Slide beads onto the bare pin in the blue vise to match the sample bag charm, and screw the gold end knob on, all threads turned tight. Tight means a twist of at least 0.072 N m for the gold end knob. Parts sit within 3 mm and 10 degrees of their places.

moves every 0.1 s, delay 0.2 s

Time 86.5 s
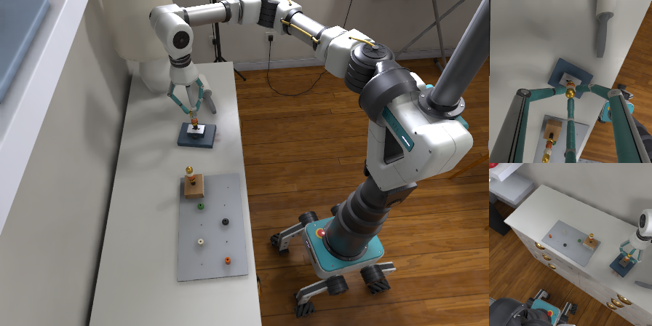C556 R454690425500600500599500485022t500482699i516509700m486509699e521634482

R501499499500517500500i496497500m500499500
R501499499500523500500t500503499i497498499m503498499
R501498500500526500500t500510497i488494495m511493495e500497500
R501499499500527500500t500518494i478488490m522487490
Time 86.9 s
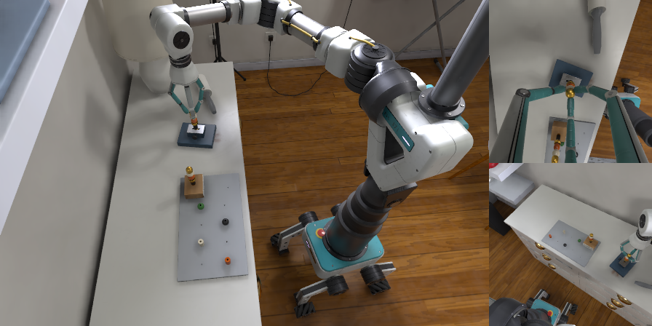C556 R454690425500600499595500470020t500481700i513507700m487508700e521634482

R501498499501527500500t500521492i471485486m529482486
R501498499500527500500
R501498499500527500500i470487486m527481486
R501498499500527501500i470489486m526480486
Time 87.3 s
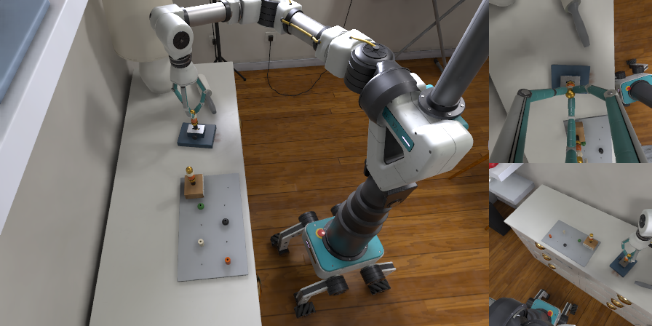C556 R454691425500600500581500441013t500486698i512503699m490508699e521633482

R501498500500527500500t500515495i472493489m520481489
R502498500500527500500t500511496i476498491m514482492
R502498499500527500500i475499491m513481492
R501498499501527500500t500512496i474499490m514478491
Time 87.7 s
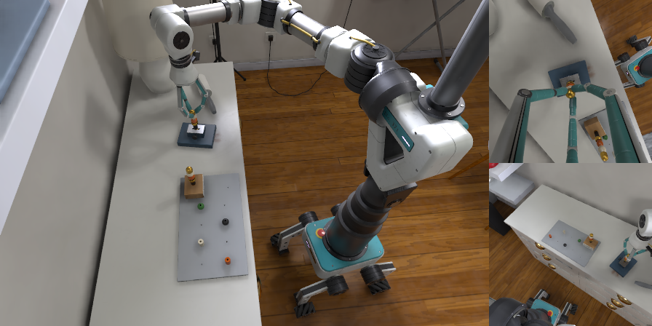C556 R454691425500600499557500418013t500487697i513501699m493511699e521633482

R501497499501526500500t500515495i471499489m517476489
R501497499500526500500t500517494i468499488m519473487
R501497499500521501500t500518493i466499487m519471486
R501497499500515501500i466501487m518470486
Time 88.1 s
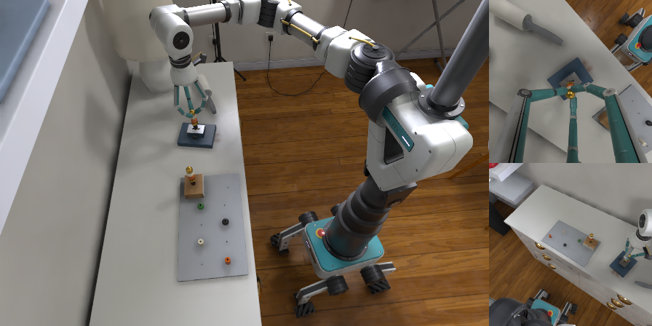C556 R454691425500600500528500404013t500487697i512500698m494512698e521633482

R501497499500511500500i466502487m517468486
R500497499500510500500i467504487m517467486
R499497499500509500500i468506488m517466485
R498497499500510501500
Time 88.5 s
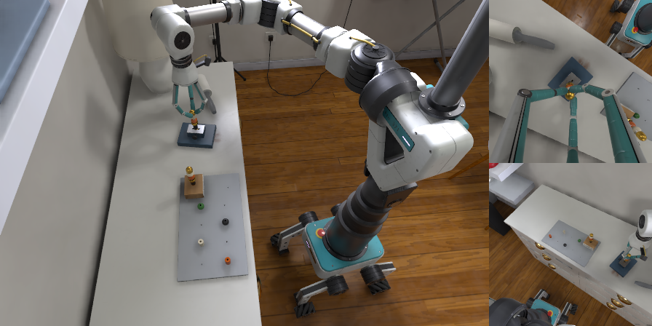C556 R455691425500600500509500400011t500488697i509498698m493512699e521634482

R498497499500515501500t501517494i469508489m516464486
R498497499500520501500e499497499
R498497499500519501500
R498497499500515501500
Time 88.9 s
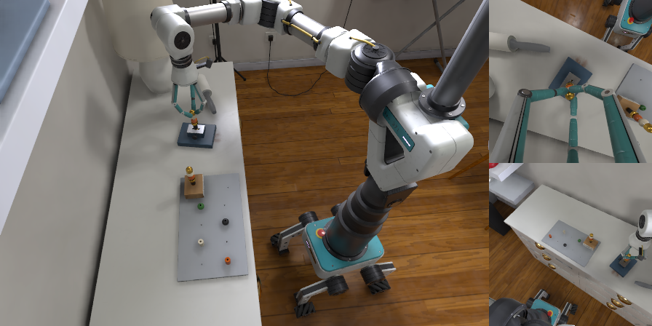C556 R455691425500600500494500400011t500488697i509497697m494512698e521634482

R498497499500511501500
R498497499500510500500
R501499499500499500500t501517494m514463486
hold
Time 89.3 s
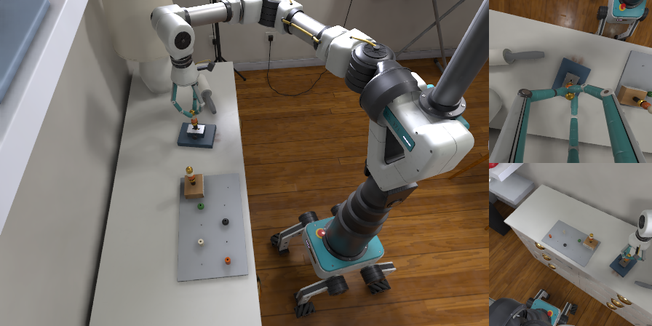C556 R455691425500600500476500403011t500488697i508496697m496513698e522633482

Rt501518494
hold
hold
R500499500500508500500
